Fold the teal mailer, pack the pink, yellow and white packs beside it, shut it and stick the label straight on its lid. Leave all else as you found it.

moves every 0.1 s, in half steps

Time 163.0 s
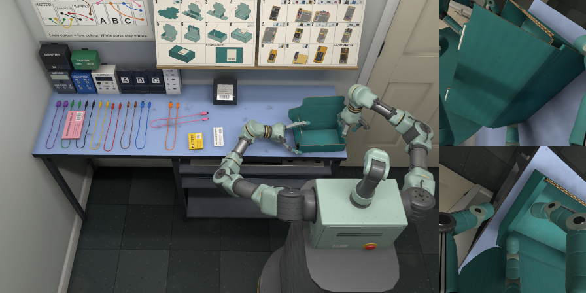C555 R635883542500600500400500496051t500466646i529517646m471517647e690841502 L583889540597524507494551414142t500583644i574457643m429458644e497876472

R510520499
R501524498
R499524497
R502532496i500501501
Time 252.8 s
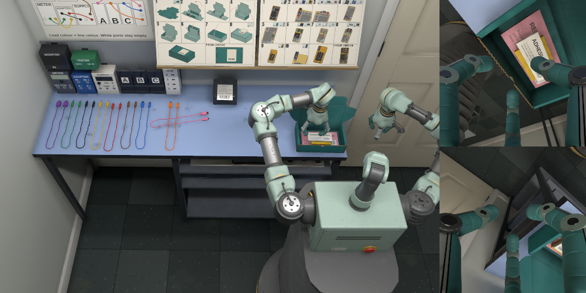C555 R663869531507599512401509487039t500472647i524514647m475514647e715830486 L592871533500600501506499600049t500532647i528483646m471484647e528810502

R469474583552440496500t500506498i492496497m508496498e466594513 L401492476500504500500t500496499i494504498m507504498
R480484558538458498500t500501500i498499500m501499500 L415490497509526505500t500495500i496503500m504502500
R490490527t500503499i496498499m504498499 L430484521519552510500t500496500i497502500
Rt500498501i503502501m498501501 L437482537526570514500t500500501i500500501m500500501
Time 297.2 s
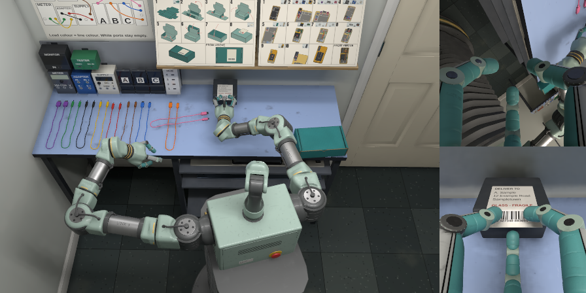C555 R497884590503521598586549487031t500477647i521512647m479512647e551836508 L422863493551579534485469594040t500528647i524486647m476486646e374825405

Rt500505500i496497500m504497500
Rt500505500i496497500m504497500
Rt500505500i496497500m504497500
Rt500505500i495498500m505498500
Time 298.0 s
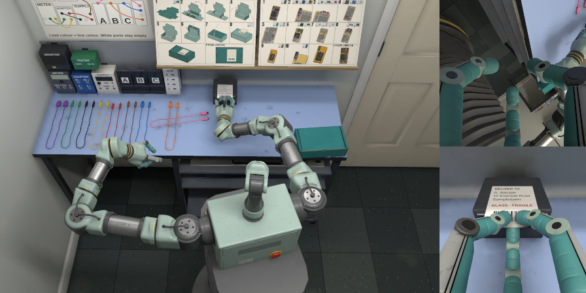C555 R497884590503521598586549487006t500490647i510506647m490506647e551836508 L422863493551579534485469594040t500528647i524486647m476486646e374825405

R501498498t500506500i495497500m505497500
Rt500504499i496498499m502499499
R503498499t500504497i495497496m505496496
Rt500507495i491495493m509494493
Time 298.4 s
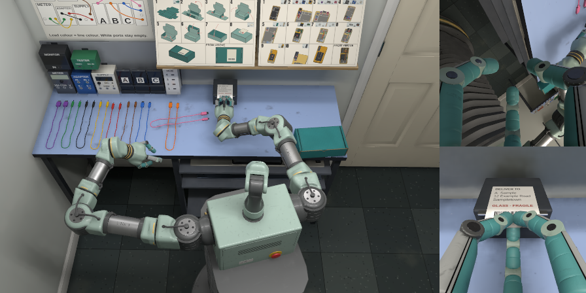C555 R496884590503521598586549487001t500492647i507504647m492505647e551836508 L422863493551579534485469594040t500528647i524486647m476486646e374825405

Rt500509494i489494492m512492492
Rt500506497i493496496m508495495
Ri493497496
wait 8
Rt500507497i492496496m509494495
Rt500507496i491495495m510494494
R502496496i492496496m509494495
R502488492t500506497i493497496m508495495
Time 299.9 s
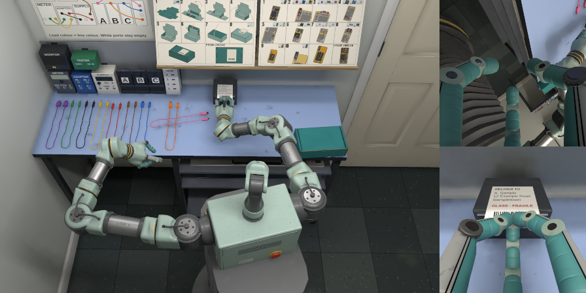C555 R496884590503521598586549487000t500493646i507503646m492505647e551836508 L422863493551579534485469594040t500528647i524486647m476486646e374825405

R501480489
R502470483i492496496m509495495
R502460476t500507496i492496495m510494494 L502496496
R502450467t500506497i493496496m509495495
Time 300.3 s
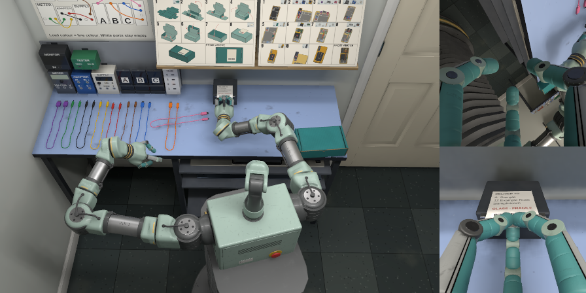C555 R496880588503521598586549487000t500493646i506503646m492505647e553833509 L422863493551579534485470594040t500528647i524486647m476486646e374825405

R501450464t500505497m508495495
R501454448
R499460429
R500462411t500506497
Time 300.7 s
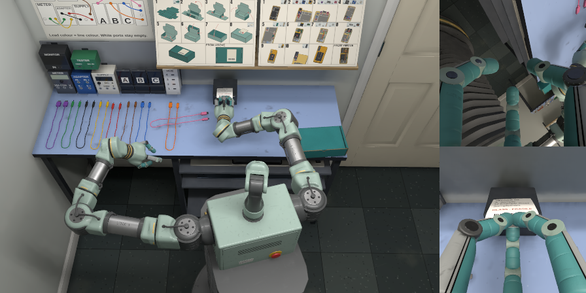C555 R496873580503521598586549487000t500493646i506503646m492504647e556828509 L422863493551579534485469594040t500528647i524486647m476486646e374825405

R501464405t500507497i492496495m510494494e512486502
R508474393500494500500t500508496i490495494e520492504
R512486381500486500500m511493493e529500504
R518498373497480501500e537512504
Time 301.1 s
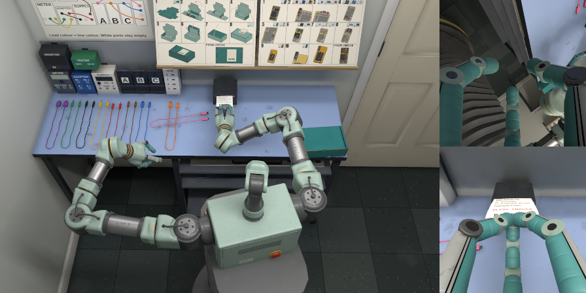C555 R496868561499521598587549490000t500493646i506503646m493504647e561826510 L422863493551579534485469594040t500528647i524486647m476486646e374824405

R519500372497480501500
R518498373497480501500
R517498371498478499500
R517498371498478499500
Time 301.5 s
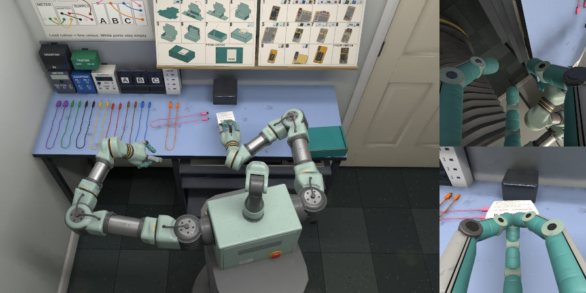C555 R499868541487523597587549500000t500493646i506503646m493504647e567831510 L422863493551579534485469594040t500528647i524486647m476486646e374825405

R518500378498480499500
R511500415
R507500458500494500500
hold
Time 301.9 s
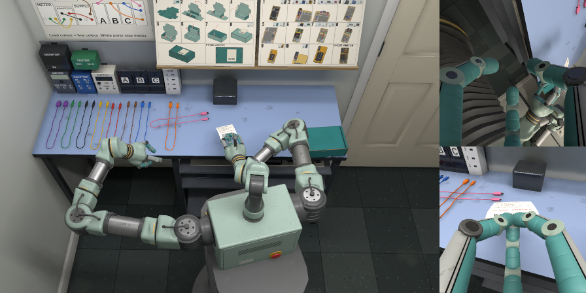C555 R501868522477524594587549509000t500493646i506503646m493504647e569844509 L422863493551579534485469594040t500528647i524486647m476486646e374825405

Rt500505497i493497496m508495495
hold
hold
hold
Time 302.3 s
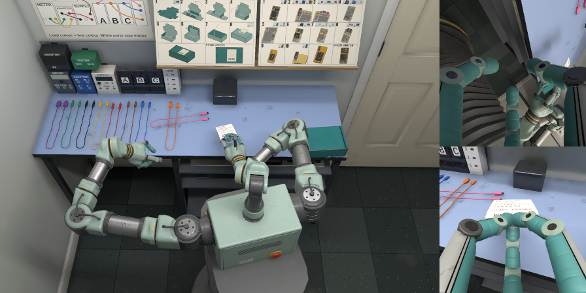C555 R501868522477524594587548509000t500493646i506503646m492504647e569843509 L422863493551579534485469594040t500528647i524486647m476486646e374825405

R503496495
hold
hold
hold
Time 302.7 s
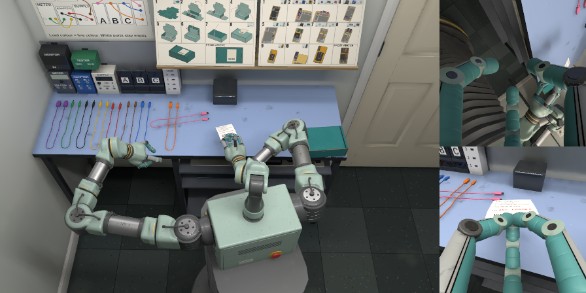C555 R501868522477524594587549509000t500493646i506503646m492504647e569844509 L422863493551579534485469594040t500528647i524486647m476486646e374825405

B499498499
B497491497
B495480494
B492469491
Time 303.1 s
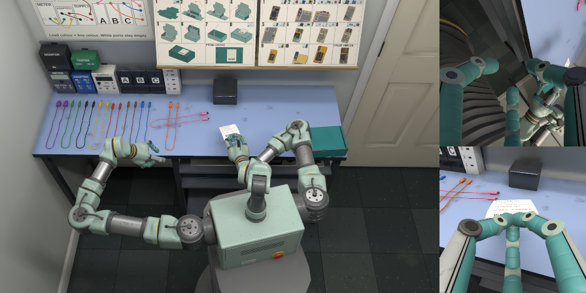C555 R507868522478524595587548508000t500493646i506503646m492504647e574844508 L427863493552579533486470594040t500528647i524486647m476486646e378825406

B489459488
B486450485
B484444483
B482439481
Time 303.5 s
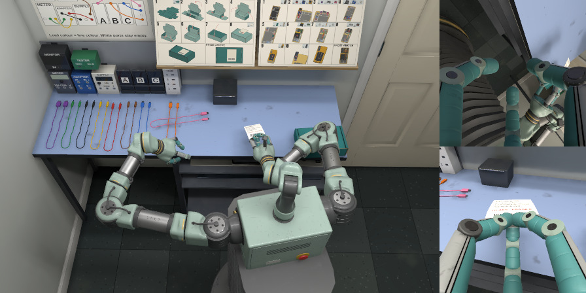C555 R536868522482524595587549504000t500493646i506503646m492504647e599844505 L455863497553579531491469595040t500528647i524486647m476486646e399825411

B481435480
B481433479
B481433479
B481434480
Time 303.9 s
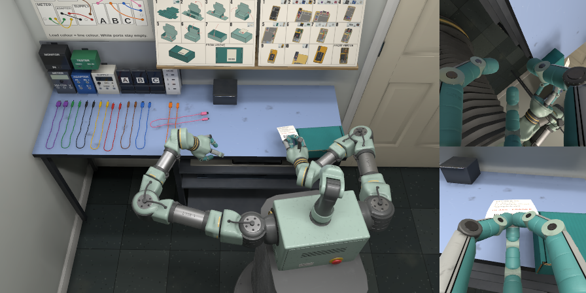C555 R572868519488524596587549499000t500493646i506503646m492504647e634844499 L490863499555579528496469595040t500528647i524486647m476486646e429825417

B482437481
B484443483
B486450485
B488459487
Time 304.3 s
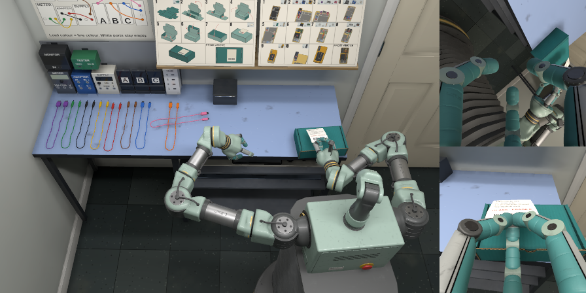C555 R602868515492524597587549495000t500493646i506503646m492504647e664844492 L520863499556579525501469595040t500528647i524486647m476486646e455825420

B491468490
B494478494
B497489497
hold
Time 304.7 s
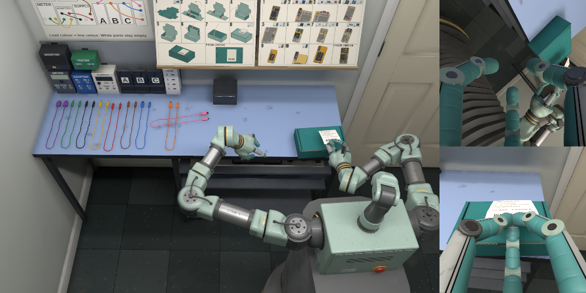C555 R612868513494524597587549494000t500493646i506503646m492504647e676844489 L530862499556579524502469595040t500528647i524486647m476486646e466825421

hold
hold
hold
hold
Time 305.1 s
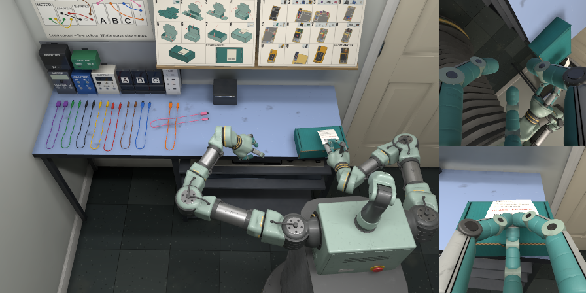C555 R611868514494524597587548493000t500493646i506503646m492504647e676844489 L528863499557579524502470595040t500528647i524486647m476486646e466825421

hold
hold
hold
hold
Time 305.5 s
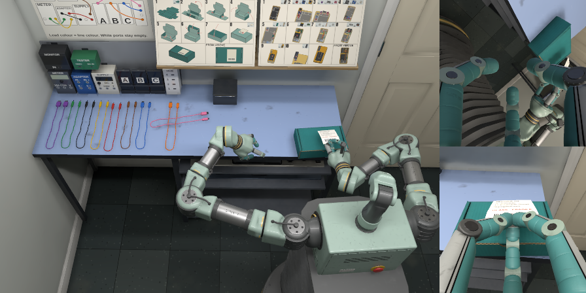C555 R611868514494524597587548493000t500493646i506503646m492504647e676844489 L529863499557579524502469595040t500528647i524486647m476486646e466825421

hold
hold
R500508521500502500500 L537496524500502500500
R497518544497502501500 L568494550
R495528556497502501500 L595494572500504500500
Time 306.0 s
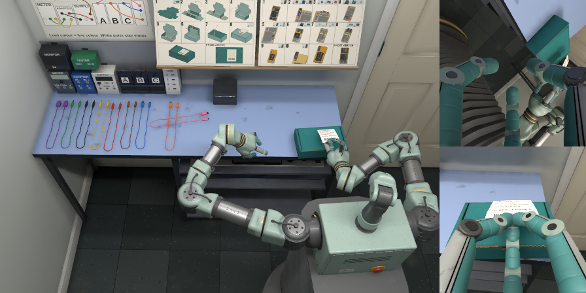C555 R611869516495524597587548493000t500493646i506503646m492504647e675838490 L531863501557579524503470595040t500528647i524486647m476486646e468825427

R497534548496500500500t500506497i492496496m509495495 L598496575
R499538531494500499500t500507497i491495495m510494494 L599494574502504501500
R500538516491500500500t500508496i490495494m511493493 L598494571502504501500
R502534501482500499500t500507497i492496495m510494494 L596492570
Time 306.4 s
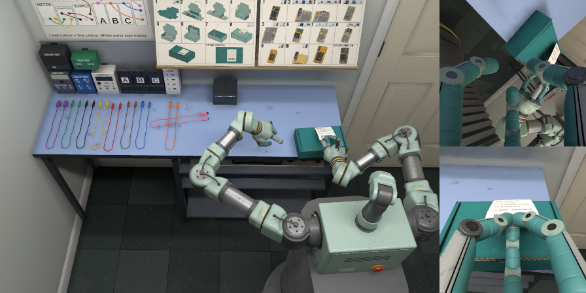C555 R610877525496528596587548490000t500493646i506503646m493504647e673833490 L551862517557579522505470595040t500528647i524486647m476486646e478824446

R502528492473500499500t500505497i493497496m508495495 L596494570502504501500
R502516492467500498500 L597494573
R503510495464500499500 L597494573501504498500
R501502498473500499500t500506497i493496496 L597494573501504498500
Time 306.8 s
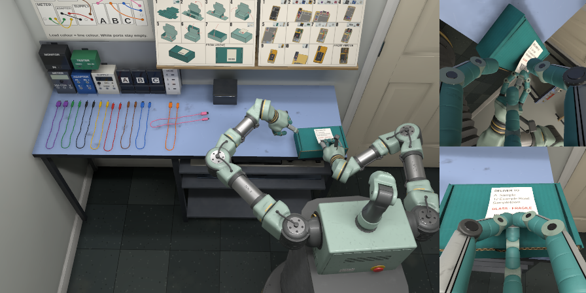C555 R610882524496544589588545482000t500493646i506503646m493504647e674829490 L568862530558579521508470595040t500528647i524486647m476486646e492824462

L596494570
Ri493497496 L597498564502502501500
L596502554502502501500
L593510534
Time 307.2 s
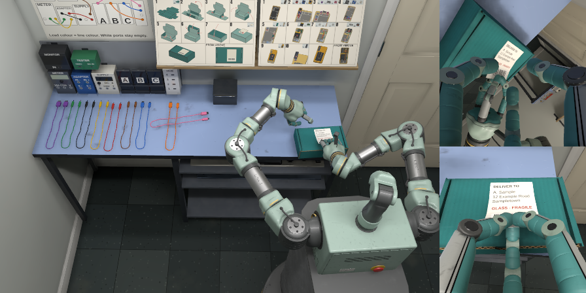C555 R610882524496550586588543479000t500493646i506503646m493504646e675826490 L586862542558579519510470595040t500528647i524486647m476486646e510823474

Rt500507496i491496495m509495494 L592518515
Rt500508496i490495494m511494493 L590522505
L592524502
Rt500506498i493497497m508496496 L591522504
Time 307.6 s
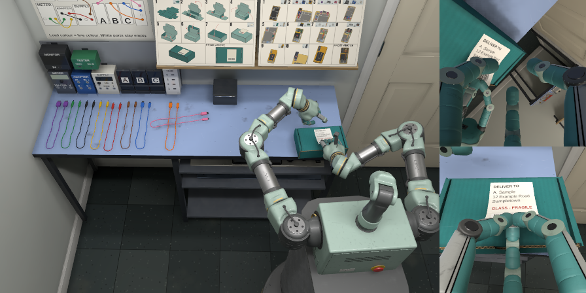C555 R610882524496550586588543479000t500493646i506503646m493504646e675826490 L602866545558579519510470595040t500528647i524486647m476486646e523825480

L588526502
Ri493497496 L559536500
Rt500506496i492496495m509495494 L529546497
Rt500507496i491495494m510494494 L503548499
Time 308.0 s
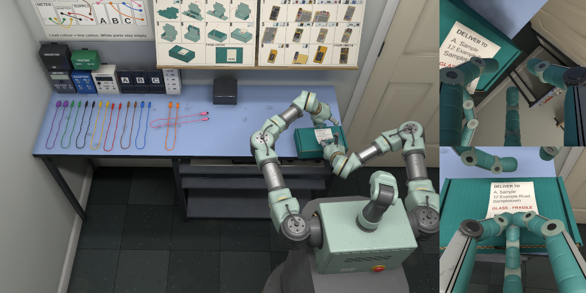C555 R611882524496550586588543479000t500493646i506503646m493504647e675826490 L614872546558579519510470595040t500528647i524486647m476486646e532829482

Rt500508496i490495494m511493493 L498544499
Rt500505497i493497496m508495495 L499536497
Rt500506497i492496496m509495495 L502528496
Rt500507496i491495495m510494494 L500522496
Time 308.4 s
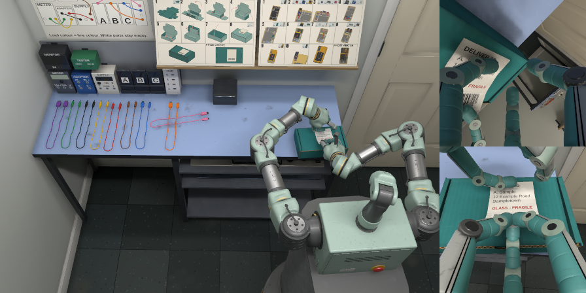C555 R610882524496550586588543479000t500493646i506503646m493504647e675826490 L614880546558579519510469595040t500528647i524486647m476486646e532833482

Ri492496496m509495495 L499518497
Rt500506497i493497496m508495495 L499512497
hold
hold
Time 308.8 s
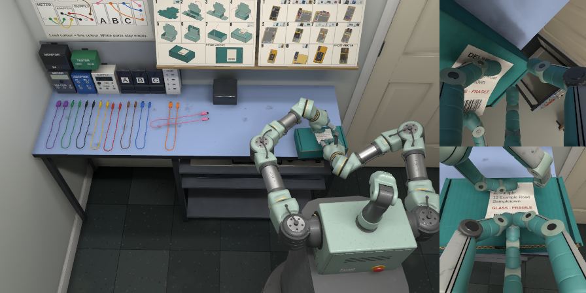C555 R610882524496550586588543479000t500493646i506503646m493505647e675826490 L614882546558579520510469595038t500528647i521487645m476486646e532835482

Li505498502
Li506498502
Rt500504498i495497497m506496497 Li507497502
Rt500501499i498499499m502499499 Li508497503
Rt500499500i501500500m499500500
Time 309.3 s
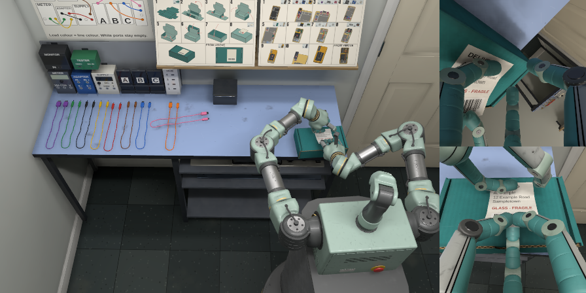C555 R610882524496550586588543479000t500492646i507503646m493505647e675826490 L614882546558579520510469595038t500528647i521487645m476486646e532835482

Rt500498500i502501500m498501500 Li509496503
Rt500497500i503502500m497502500 Li509496503
Rt500496500i503503500m495503500 Li510496503
Rt500491500i507505500m491505500
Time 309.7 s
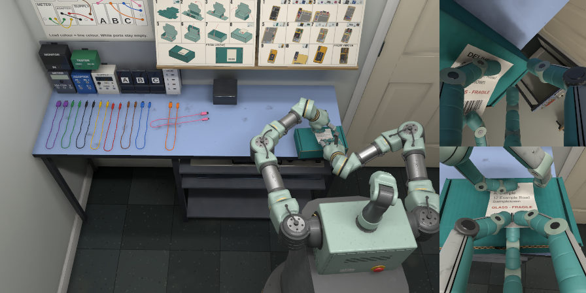C555 R610882524496550587588543479005t500489646i509505646m492505646e675826490 L614882546558579520510469595038t500528647i521487645m476486646e532834482

Rt500492500m489506500 Li511495504
Rt500495500m489506501 Li512495504
Rm488506502
Rm488506502 Li513495504
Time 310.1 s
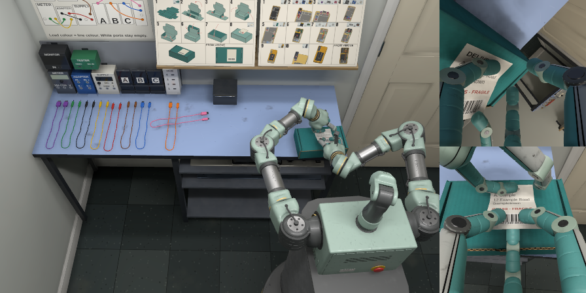C555 R610882524496550587588543479016t500482646i515509646m490506644e675826490 L614882546558579520510469595039t500528647i522487646m476486646e532834482

R501502494t500501500m487507503
R500502496m486507504
R502500496m485507504 Li513495503
R501500498m485507505 Li514494503
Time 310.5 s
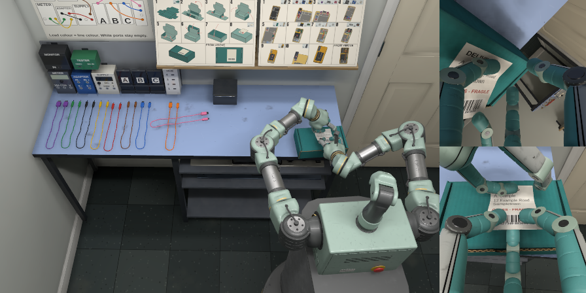C555 R610881524496550587588543479017t500482646i515509646m488507644e675825490 L614881546558579520510469595039t500528647i523487646m476486646e532834482

R500500500m485508505
R499500497 Li514494503
R501502482m487507504 Li514494503
R502504462m487506504
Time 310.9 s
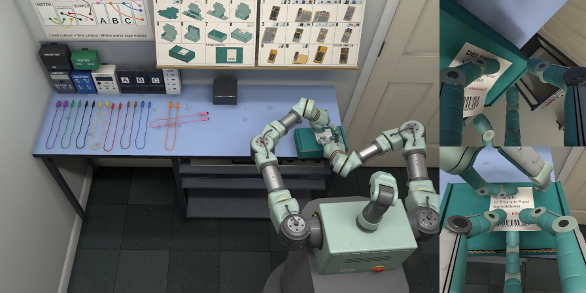C555 R610880524496550587588543479020t500482646i515509646m484510646e675825490 L614881546558579520510469595039t500528647i523487646m476486646e532834482

R504504450m488506504 Li515493503
R510500451500498500500 L499506497
R540490467500486500500m494503502 L499488497
R575478483500472500500m501500500 L497470496497496501500i515493503
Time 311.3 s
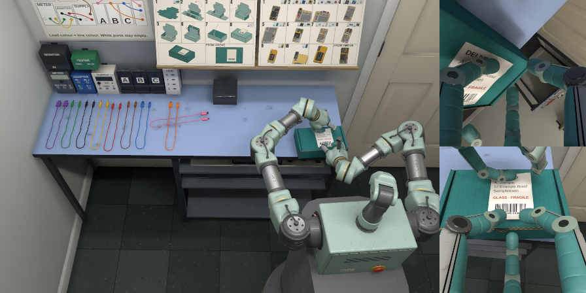C555 R611881517495550586588543480027t500482646i515509646m474514650e676825490 L614881546558579520510469595040t500528647i523487646m476486646e532834482

R603468494500462500500m509496497 L497470485488474509500i514493503
R610466493500458500500m510495497 L498480470475450521500i508496501
R608464492502458501500 L499492459467432528500i493503498
R606464493502458501500m504498499 L498496458463428530500i488505497
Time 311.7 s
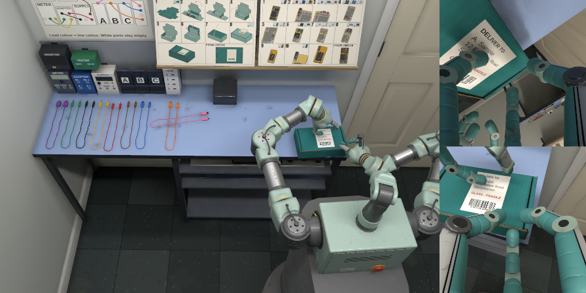C555 R631875516473550582590543503021t500482646i516509646m482510647e710819476 L613878542545587522489481598049t500528647i536481649m476486646e533826483

R604468497500458500500e673492343 L494500460463426530500i489505498
R597468498500458500500e643508340 L495502463463426530500i494503499
R567476498500470500500e588514386 L495502463463426530500
R529484497502484501500 L495502463464428528500
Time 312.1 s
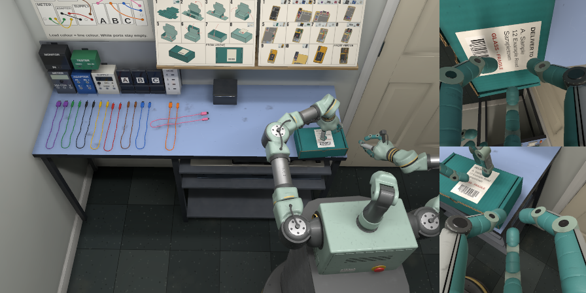C555 R648870515455550574587543524020t500482646i516509646m484509647e737818450 L612879535518597515447496585041t500528647i525485647m476486646e544817484

L493504467467434528500
L492512473472442523500
R496498498 L493522483483464516500
L497530489
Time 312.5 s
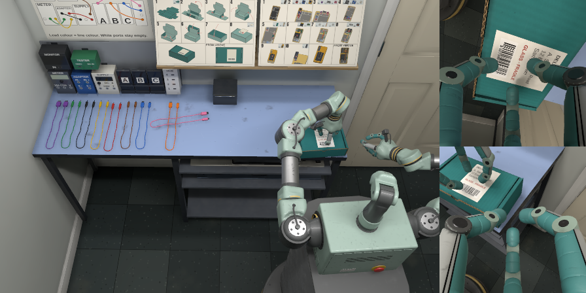C555 R649870515453550573586543526020t500482646i516509646m484509647e738818448 L611881530501600501421500561041t500528647i525486647m476486646e556815484

L498532495499496502500
L500524496500500500500
L499498497
L499476502
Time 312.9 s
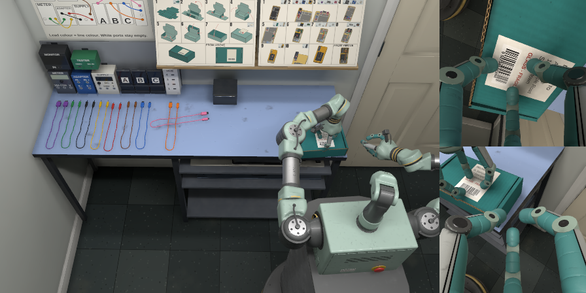C555 R649870515453550573586543526020t500482646i516509646m484509647e738818448 L610885530500600500419499559041t500528647i525486647m476486646e557817484

L496472528
L494480549
L493502551
L494516536
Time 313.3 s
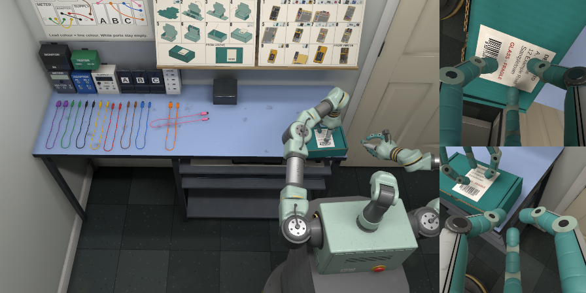C555 R649870515453550573586543526020t500482646i516509646m484509647e738818448 L610882537500600500420500560041t500528647i525486647m476486646e564817483

L496524516
L496518503
L496490498
L494466494t500501500
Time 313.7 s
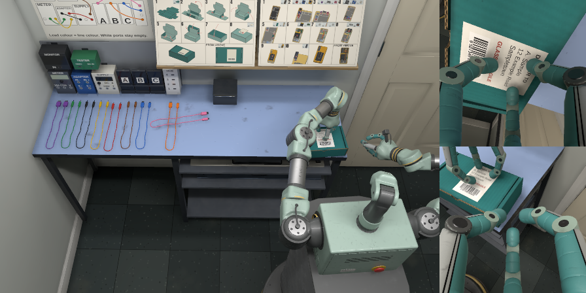C555 R649870515453550573586543526020t500482646i516509646m484509647e738818448 L610885539500600500420500560041t500528647i525486647m476486646e567820483

L482448488
L464444478
L453448470
L446450469
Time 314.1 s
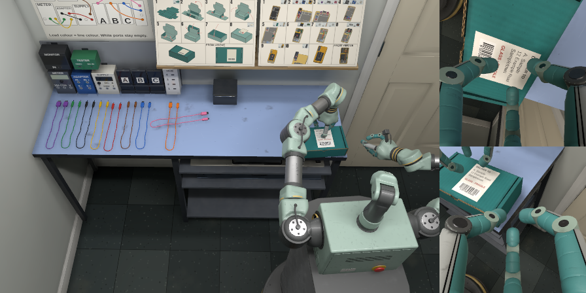C555 R649870515453550573586543526020t500482646i516509646m484509647e738818448 L605876537500600500420499560041t500528647i525486647m476486646e558812483

L448450470
L448452470
L450452471
L450452471
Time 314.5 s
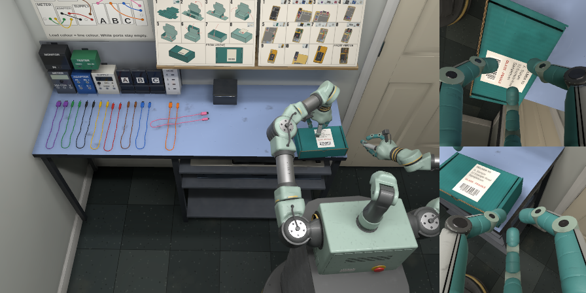C555 R649870515453550573586543526020t500482646i516509646m484509647e738818448 L596868532500600500420500560041t500528647i525486647m476486646e546805482

L450452471
L448450470
L448452470
L452454472
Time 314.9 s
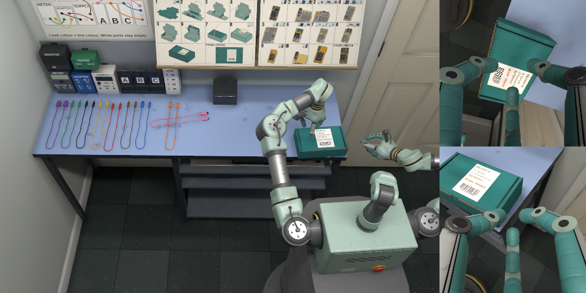C555 R649870515453550573586543526020t500482646i516509646m484509647e738818448 L587859527500600500420500560041t500528647i525486647m476486646e535799478

L467468480
hold
hold
hold
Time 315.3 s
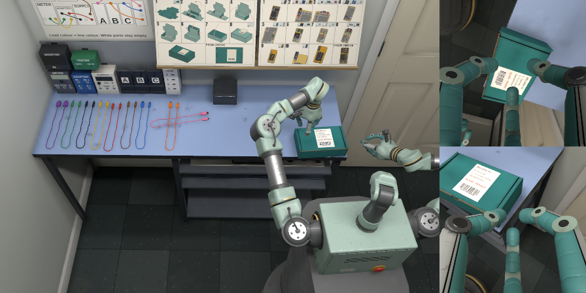C555 R649870515453550573586543526020t500482646i516509646m484509647e738818448 L583855525500600500420500560041t500528647i525486647m476486646e531796477

hold
hold
R495496497 L495498497
R494496499 L493498496
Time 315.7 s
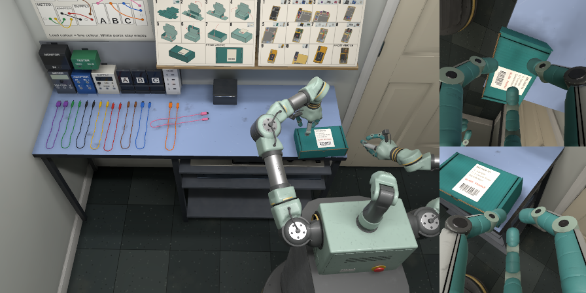C555 R649870515453550573586543526020t500482646i516509646m484509647e738818448 L583856525500600500420500560041t500528647i525486647m476486646e531796477

hold
hold
hold
R512490491t500496500i503502500m497501500 L469498474t500504500i503498500m496498500
R527484483t500488500i510506500m490506500 L436500450t500512500i510494500m489494500
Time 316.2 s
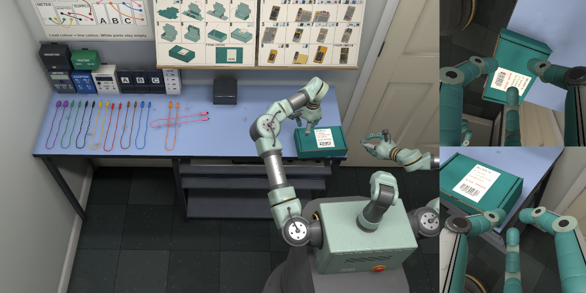C555 R649870515453550573586543526021t500481646i516509646m484509647e738818448 L582856524500600500420500560043t500529647i525485647m475485646e530796476

R539478478t500480500i517510500m483510500 L412500432t500519500i517490500m483490500
R540478476t500476500i522513500m478513500 L408500426t500524500i521488500m479488500
R541478479t500480500i519511500m481511500 L412500428t500520500i519489499m481489500
R540480481t500488500i512507500 L413500430i512493499m488493500
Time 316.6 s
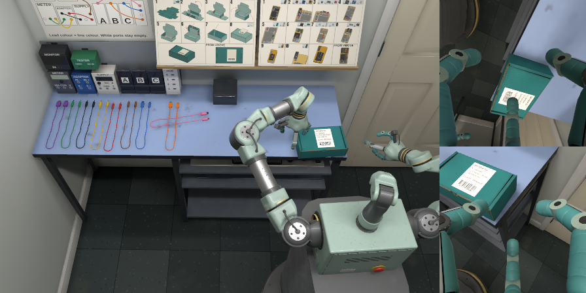C555 R656866511453550573586543526071t500455647i537522646m462522647e744818437 L566856512500600501420500560093t500555647i547473647m453473647e510796468

R527486487 L413500430
L417500435
L441500453t500501500
hold
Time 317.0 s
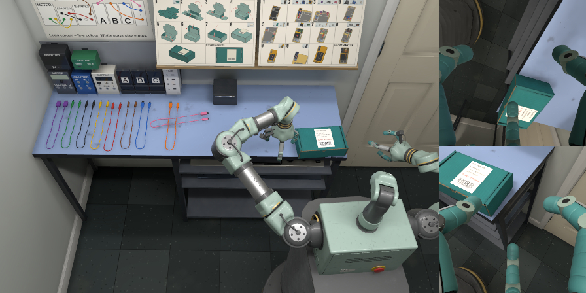C555 R660865510453550573586543526083t500450647i543525646m457525647e746819432 L552856501500600501420500560104t500560647i552470646m448470647e496796458

hold
hold
hold
hold
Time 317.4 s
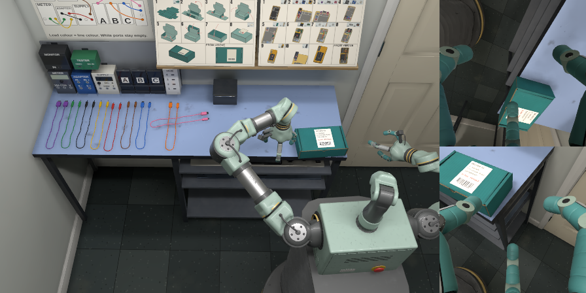C555 R660865510453550573586543526083t500450647i543525646m457525647e746819432 L551857500500600500420500560105t500560647i552470646m448470647e495797457

hold
hold
hold
hold
